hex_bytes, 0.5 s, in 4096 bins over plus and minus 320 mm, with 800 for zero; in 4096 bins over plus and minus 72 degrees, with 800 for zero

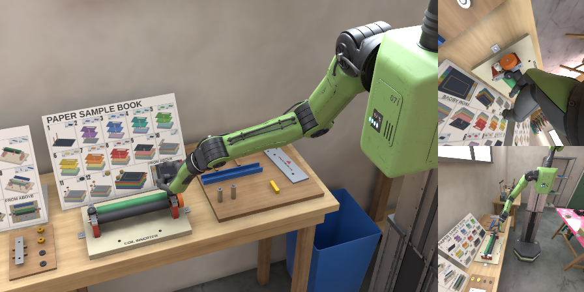R -183 907 1124, -78 19 59, -18 84 -51, 19, tips 15 22 124, 15 69 125, 6 44 74, -10 40 66. Base. Camera 1052, -1 58 81, 100 1 0

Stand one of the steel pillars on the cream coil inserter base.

9477B07A3814A17A66DD08018128008027E87FF8018017F28008007F5800800800
